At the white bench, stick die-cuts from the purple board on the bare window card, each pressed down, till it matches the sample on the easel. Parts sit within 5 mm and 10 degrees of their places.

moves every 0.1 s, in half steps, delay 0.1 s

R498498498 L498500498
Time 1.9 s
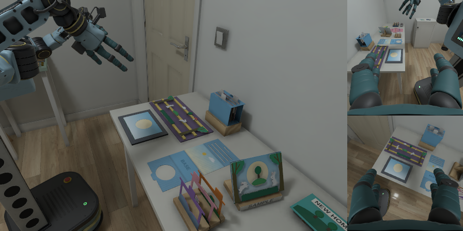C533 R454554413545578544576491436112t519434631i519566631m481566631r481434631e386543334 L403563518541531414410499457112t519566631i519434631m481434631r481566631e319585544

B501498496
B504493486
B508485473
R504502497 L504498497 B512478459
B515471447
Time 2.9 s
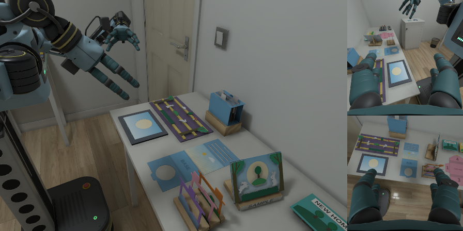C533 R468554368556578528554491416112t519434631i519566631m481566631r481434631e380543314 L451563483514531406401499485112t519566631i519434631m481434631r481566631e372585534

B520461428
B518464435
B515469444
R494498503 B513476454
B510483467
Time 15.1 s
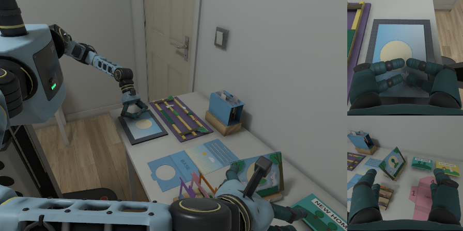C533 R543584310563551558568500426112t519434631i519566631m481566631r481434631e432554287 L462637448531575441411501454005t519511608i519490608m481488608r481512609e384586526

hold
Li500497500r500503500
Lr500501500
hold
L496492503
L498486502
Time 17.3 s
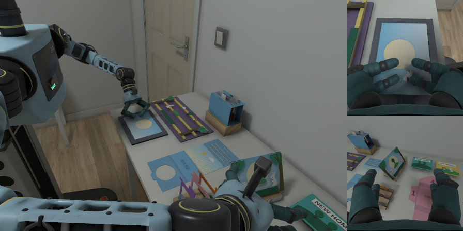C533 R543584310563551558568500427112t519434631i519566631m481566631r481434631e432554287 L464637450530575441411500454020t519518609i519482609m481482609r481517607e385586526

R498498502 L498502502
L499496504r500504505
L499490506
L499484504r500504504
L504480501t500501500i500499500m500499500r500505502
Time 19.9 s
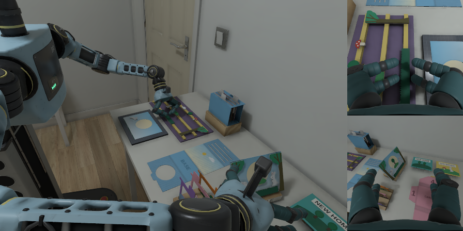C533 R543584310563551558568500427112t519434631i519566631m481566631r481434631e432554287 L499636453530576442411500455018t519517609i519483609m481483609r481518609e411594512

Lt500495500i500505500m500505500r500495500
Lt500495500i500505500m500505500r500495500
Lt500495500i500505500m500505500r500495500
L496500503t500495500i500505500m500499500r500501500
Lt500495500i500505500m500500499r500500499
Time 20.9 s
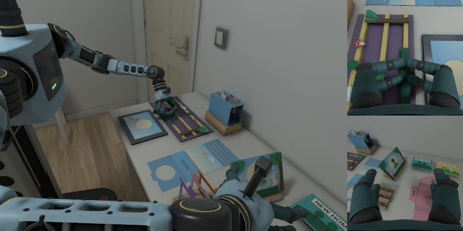C533 R543584310563551558568500427112t519434631i519566631m481566631r481434631e432554287 L499636453529576442411500455000t519506609i519493609m481487610r481513609e411594512

hold
L496490501
hold
hold
hold
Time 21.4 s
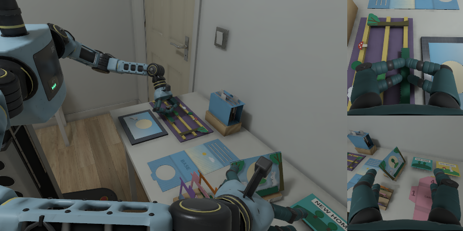C533 R543584310563551558568500427112t519434631i519566631m481566631r481434631e432554287 L499633453530576442411500455000t519506609i519493609m481487610r481513610e411594513

L489496496
L474492488
L448490476e469506511
L424488465
L406490454
L397494449
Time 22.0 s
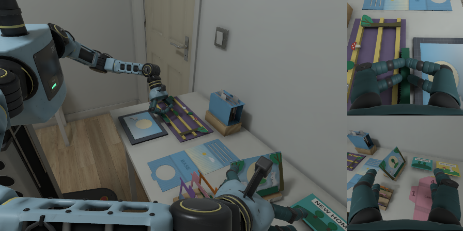C533 R543584310563551558568500427112t519434631i519566631m481566631r481434631e432554287 L492632450530576442411500455000t519506609i519493609m481487610r481513610e407594515

L390498446
L390502446
L393506448
L401512451
L423516461
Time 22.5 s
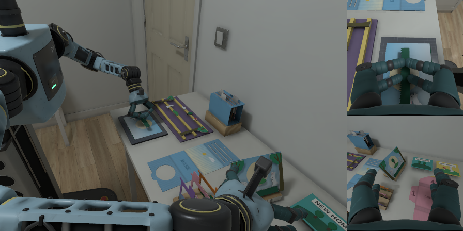C533 R543584310563551558568500427112t519434631i519566631m481566631r481434631e432554287 L470632439530576442411501454000t519506609i519493609m481487610r481513610e395594520

L447516474
L472510488
L487506496
hold
hold
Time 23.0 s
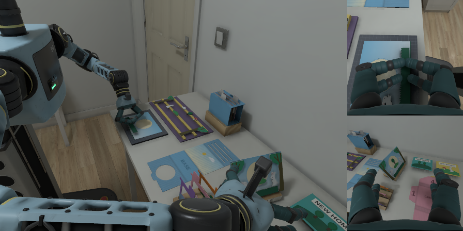C533 R543584310563551558568500427112t519434631i519566631m481566631r481434631e432554287 L459634433530576442411500455000t519506609i519493609m481487610r481513610e390594521

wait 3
L498500502
hold
hold
L498508502500502500500
L498514502500504500500
L498516500
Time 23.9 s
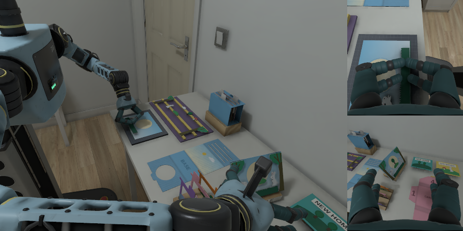C533 R543584310563551558568500427112t519434631i519566631m481566631r481434631e432554287 L459635434529576442411500455000t519506609i519493609m481487610r481513610e390594520

L498512500
Lt500502500i500498500m500502498r500498499
Lt500509500i500492500m500497498r500503499
Lt500512500i500488500m500494499r500507499
Lt500511501m500493500r500508500
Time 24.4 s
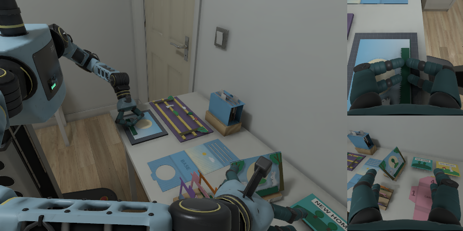C533 R543584310563551558568500426112t519434631i519566631m481566631r481434631e432554287 L459637433528576441410500456006t519511609i519489609m481486609r481513609e390595520

Lt500506500i500493500
Lt500503500r500502500
Lm500499500
hold
L498492502
L500486502
L509486505
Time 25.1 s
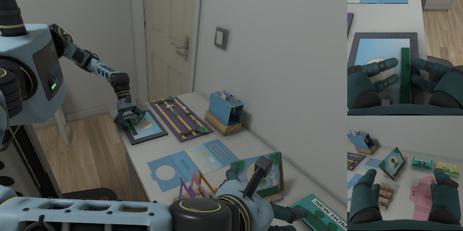C533 R543584310563551558568500427112t519434631i519566631m481566631r481434631e432554287 L459637433528576441410500456024t519520609i519480609m481480609r481520609e390595520

L518490509
L522496511
L518502509
L509506505
L503508504
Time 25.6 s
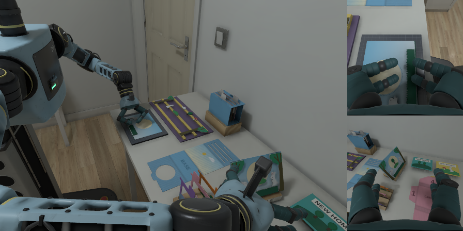C533 R543584310563551558568500426112t519434631i519566631m481566631r481434631e432554287 L463636435528576441410500456024t519520609i519480609m481480609r481520609e392594520

L498510498
L497512496
L497512496
hold
Lr500503503
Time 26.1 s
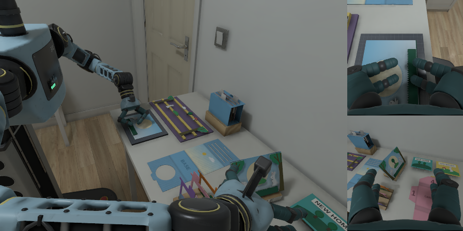C533 R542583310563551558568500426112t519434631i519566631m481566631r481434631e432554287 L463637434528576441410500456024t519520609i519480609m481480609r481518606e392595519

Lr500503505
Lr500504505
Lr500504506
L501504504r500505506
L501498506r500505507
L501492506r500506507
L501486504
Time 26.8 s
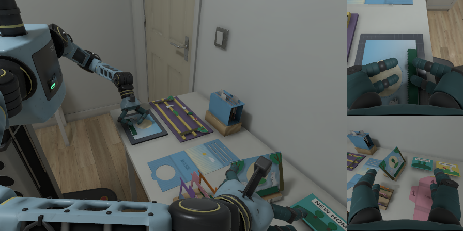C533 R543584310563551558568500427112t519434631i519566631m481566631r481434631e432554287 L463637435528576442410500456024t519520609i519480609m481480609r481519608e392595519

L503482504t500499499i500502499m500502499r500499500
L509480509t500497499i500504498m500505498r500494496
L527476520t500497499i500504498r500493495
L554474534t500501501i500499501m500500501r500498499
L576474547t500500501i500499502
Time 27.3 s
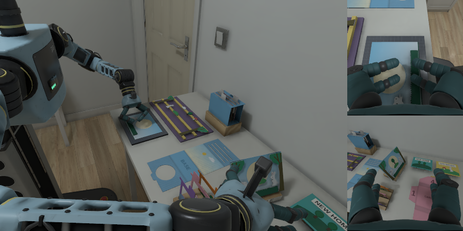C533 R543584310563551558568500427112t519434631i519566631m481566631r481434631e432554287 L465634436528576442410500456019t519518608i519483607m481483608r481517609e393594520

L592482556m500498501
L599490561
L603494563500498498500r500501500
L603496563
L601498563500498498500
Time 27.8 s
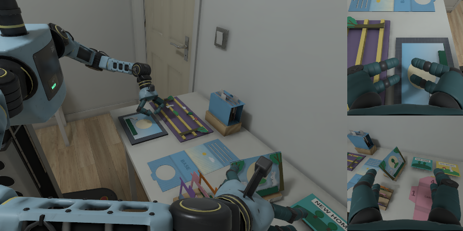C533 R543584310563551558568500426112t519434631i519566631m481566631r481434631e432554287 L485630447528576441410499457020t519518609i519482609m481482609r481517609e403593518

L599504561
L594510560
L581516550500498498500
L558518535
L532516521
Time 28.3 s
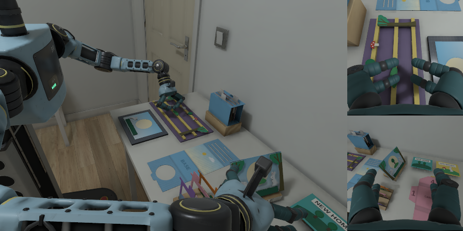C533 R543584310563551558568500426112t519434631i519566631m481566631r481434631e432554287 L506631459528575440410499456020t519518609i519482609m481482609r481518609e416591511

L512510512
L503504506
hold
hold
L498504500502498500500
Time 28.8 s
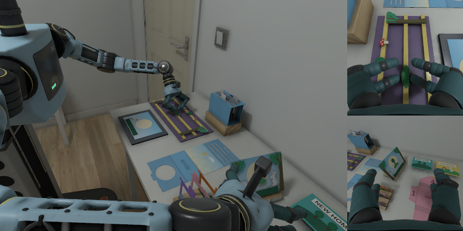C533 R543584310563551558568500426112t519434631i519566631m481566631r481434631e432554287 L510633462529575441410500456020t519518609i519482609m481482609r481518609e419591509

L496510501
L496514501
L496514501500498500500t500495500i500505500m500505500r500495500
L498510500
Lt500495500i500505500m500505500r500495500
